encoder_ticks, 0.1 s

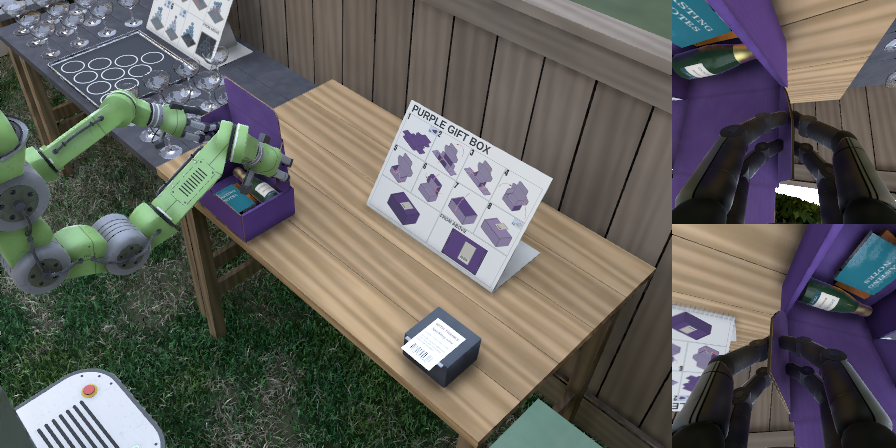R joints 2 0 54 64 41 -94 -82, 681 -165 961, 63 19 -76, -34 94 -4, 0, tips 18 -12 145, 18 1 143, -18 7 145, -18 -6 146. L joints -4 -17 58 67 31 -56 -95, 678 101 947, 83 -27 -49, 33 94 4, 0, tips 18 10 145, 18 -2 143, -18 -6 145, -18 7 146. Torso joints 694. Base. Camera -127 -1215 2033, 50 53 -69, 72 -69 0
2071,2046,2661,2779,2514,976,1110,0,18,-12,145,18,1,143,-18,7,145,-18,-6,146,2001,1853,2705,2805,2405,1406,963,0,18,10,145,18,-2,143,-18,-6,145,-18,7,146,694,0,0,2048

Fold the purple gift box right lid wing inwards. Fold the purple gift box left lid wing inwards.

2025,2010,2666,2810,2413,1021,1225,0,18,11,133,18,-26,124,-18,-25,123,-18,28,122,1928,1829,2707,2815,2186,1470,1175,1,18,-14,132,18,26,124,-18,27,122,-18,-27,122,694,0,0,2048
